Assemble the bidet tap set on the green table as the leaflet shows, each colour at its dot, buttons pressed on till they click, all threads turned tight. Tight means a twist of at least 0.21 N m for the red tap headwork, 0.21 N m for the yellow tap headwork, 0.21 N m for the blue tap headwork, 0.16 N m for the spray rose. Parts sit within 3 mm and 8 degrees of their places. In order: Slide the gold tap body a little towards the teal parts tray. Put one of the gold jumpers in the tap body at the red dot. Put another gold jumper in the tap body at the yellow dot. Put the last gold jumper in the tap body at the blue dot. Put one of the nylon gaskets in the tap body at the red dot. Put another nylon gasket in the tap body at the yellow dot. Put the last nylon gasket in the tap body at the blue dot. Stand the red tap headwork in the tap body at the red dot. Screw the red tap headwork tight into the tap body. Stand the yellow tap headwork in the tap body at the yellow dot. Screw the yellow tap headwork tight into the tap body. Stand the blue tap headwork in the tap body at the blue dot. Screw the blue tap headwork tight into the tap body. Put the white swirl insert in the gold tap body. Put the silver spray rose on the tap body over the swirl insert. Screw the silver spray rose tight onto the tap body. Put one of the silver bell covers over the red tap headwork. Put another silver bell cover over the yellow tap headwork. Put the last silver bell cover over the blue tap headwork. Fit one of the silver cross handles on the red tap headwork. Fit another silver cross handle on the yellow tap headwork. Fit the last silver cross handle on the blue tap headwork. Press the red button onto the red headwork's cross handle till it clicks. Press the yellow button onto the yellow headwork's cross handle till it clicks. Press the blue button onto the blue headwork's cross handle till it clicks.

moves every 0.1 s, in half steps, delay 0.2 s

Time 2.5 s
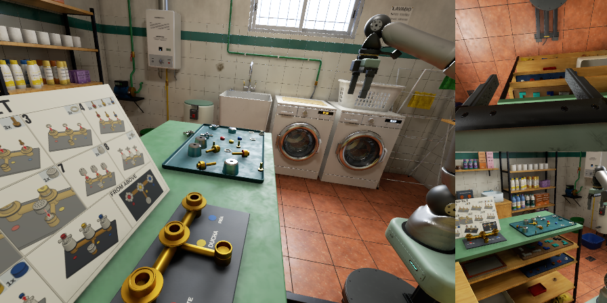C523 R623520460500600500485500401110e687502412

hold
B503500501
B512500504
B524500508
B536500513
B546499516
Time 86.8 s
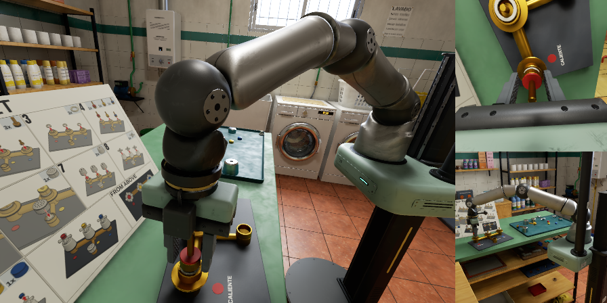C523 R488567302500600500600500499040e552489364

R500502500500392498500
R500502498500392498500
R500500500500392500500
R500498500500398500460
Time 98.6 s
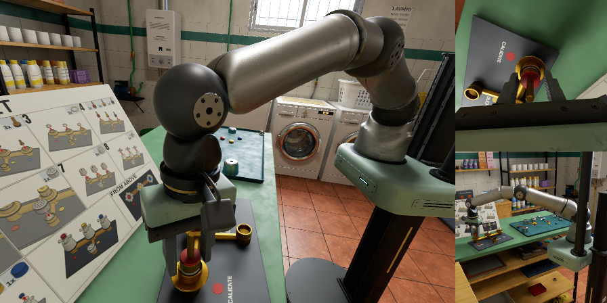C523 R488568302500600500425500433040e559488355

R500500500500392500500
R500500500500392500500
R502500500500392500500
R500500500500392500500
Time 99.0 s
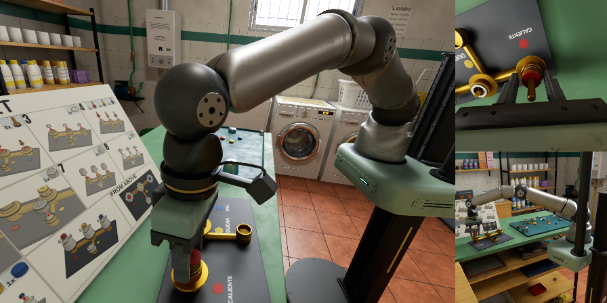C523 R488568302500600500488500401040e558488357

R500500500500394500500
R500500500502394500500
R500500500502392500500
R500500500500392500500
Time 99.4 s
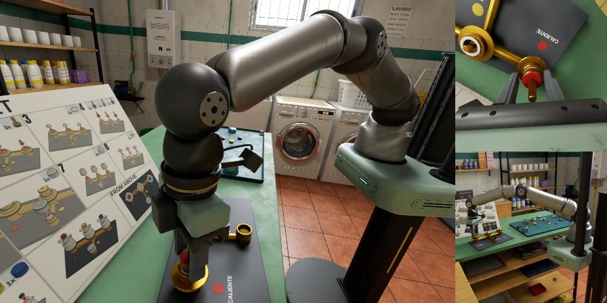C523 R489568302500600500573500431040e555488360

R500500500500392500500
R500500500500392500500
R500502500500392498500
R500500502500392500500
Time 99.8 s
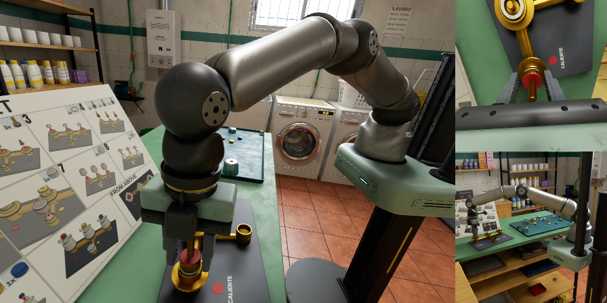C523 R489568302500600500600500497040e553489362

R500500500500394500500
R500500500500394500500
R500502500500392500500
R502500500500402500460
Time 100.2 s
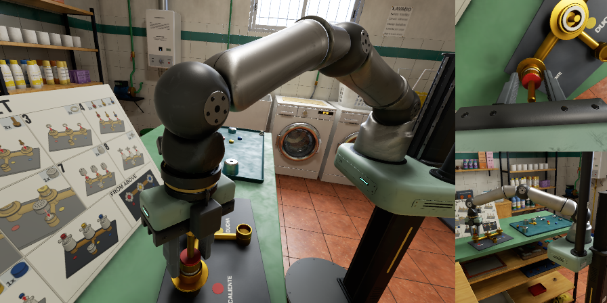C523 R488568302500600500562500578040e551490365

R500500500500442500500
hold
hold
R500500502500512500500
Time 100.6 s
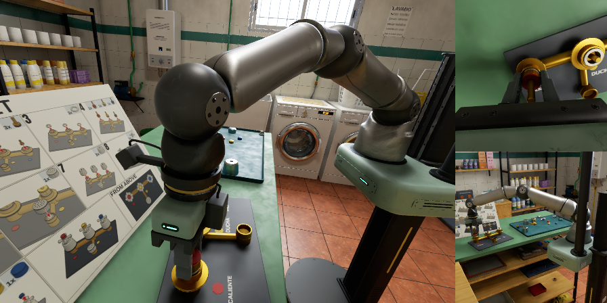C523 R489568302500600500520500598029e550491366

R500500502500552500500
R500500502500592500500
R500500500500610500500
R500500500500612500500
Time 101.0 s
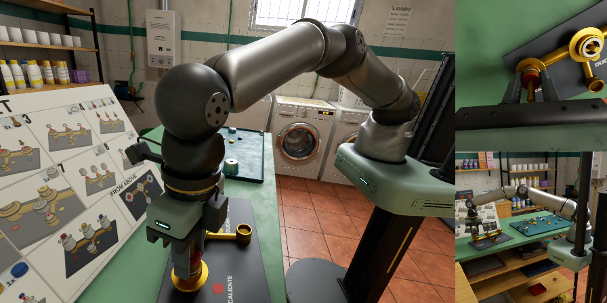C523 R489568302500600500554500584029e551490365

R498500500500612500500
R498500500500612500500
R498500500500610500500
R498500498500610500500
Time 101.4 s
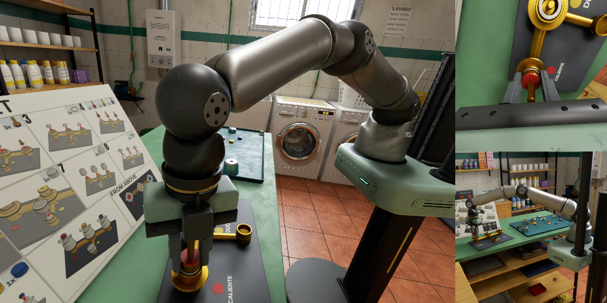C523 R489568302500600500597500524029e552489363

R496500499500612500500
R496500499500612500500
R496500499500612500500
R496500499500612500500
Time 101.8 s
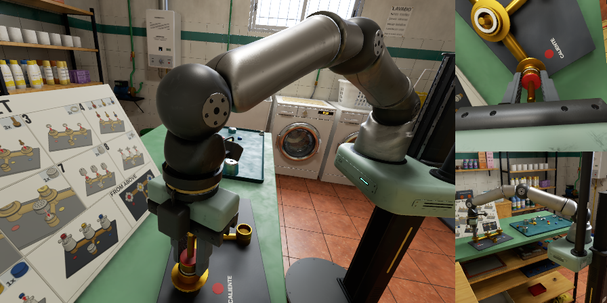C523 R489568302500600500576500435029e555488360

R494500501500612500500
R494500501500610502500
R494500501502610502500
R494500501502612502500
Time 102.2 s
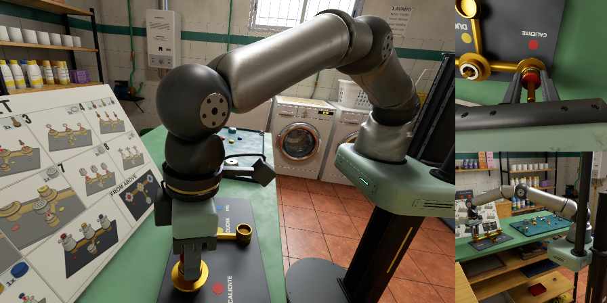C523 R489568302500600500501500400029e557488357

R495500503502612502500
R495500503502606502500
R495500503502592500500
R495500503500580500500
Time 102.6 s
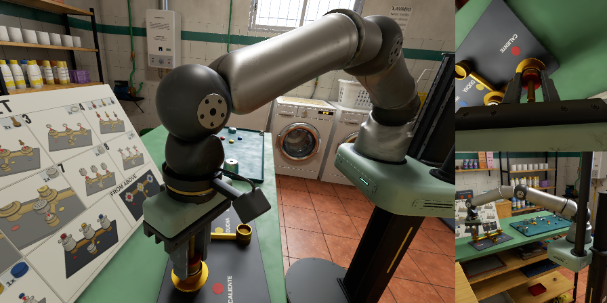C523 R489568302500600500433500426029e559488355

R495500505502568500500
R495500505502562500500
R497500505502560502500
R496498503500556502500
